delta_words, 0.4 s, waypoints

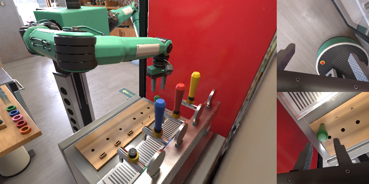R 97 403 653, 0 100 0, -89 -1 -46, 43. L 54 599 1249, 0 100 -1, 2 -1 -100, 110. Base. Camera 1431, 0 55 84, 100 1 0

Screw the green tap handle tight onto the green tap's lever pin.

R down 38 away 6 ccw 21 L right 0 B500500500
